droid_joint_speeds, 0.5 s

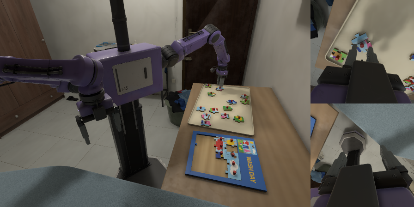R joints 155 63 42 127 86 104 -161, 381 -248 295, 0 0 -100, 0 -100 0, 94. L joints 152 65 -85 72 47 -55 -33, 41 772 53, 0 0 -100, 89 -45 1, 30. Torso joints 751. Base. Camera 858 -318 649, -75 43 -50, 53 84 -7

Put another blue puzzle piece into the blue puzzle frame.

[0.00, 0.00, 0.00, 0.00, 0.00, 0.00, 0.00, 0.00, -0.02, 0.06, 0.04, -0.05, -0.03, 0.02, 0.01, 0.68, 0.000, 0.000, 0.000, 0.000]
